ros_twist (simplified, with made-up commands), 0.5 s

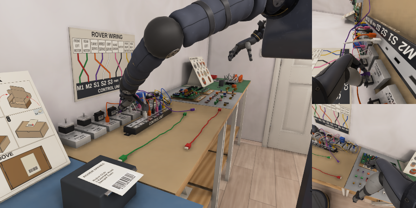R 466 -276 289, -13 31 -94, 92 39 0, 96, tips 15 -12 123, 21 106 124, 4 106 125, -13 107 122, -28 104 102. L 558 441 67, 64 29 -71, -49 87 -9, 1, tips 14 -35 125, 17 -57 126, 7 -45 63, -10 -43 56, -22 -41 51. Base. Camera -299 825 335, 80 -54 -25, -55 -83 2

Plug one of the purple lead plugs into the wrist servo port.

right_twist: {linear: {x: 0.000, y: 0.000, z: 0.000}, angular: {x: 0.00, y: 0.00, z: 0.00}}
right_gripper: {position: 0.096}
right_thumb: {thumb_x: 0.000, thumb_y: 0.000, thumb_z: 0.000}
right_index: {index_x: 0.000, index_y: 0.000, index_z: 0.000}
right_middle: {middle_x: 0.000, middle_y: 0.000, middle_z: 0.000}
right_ring: {ring_x: 0.000, ring_y: 0.000, ring_z: 0.000}
right_little: {little_x: 0.000, little_y: 0.000, little_z: 0.000}
left_twist: {linear: {x: -0.002, y: 0.004, z: -0.021}, angular: {x: -0.13, y: -0.15, z: 0.02}}
left_gripper: {position: 0.000}
left_thumb: {thumb_x: 0.000, thumb_y: 0.000, thumb_z: 0.000}
left_index: {index_x: 0.000, index_y: 0.000, index_z: 0.000}
left_middle: {middle_x: 0.000, middle_y: 0.000, middle_z: 0.000}
left_ring: {ring_x: 0.000, ring_y: 0.000, ring_z: 0.000}
left_little: {little_x: 0.000, little_y: 0.000, little_z: 0.000}
cmd_vel: {linear: {x: 0.000, y: 0.000}, angular: {z: 0.000}}
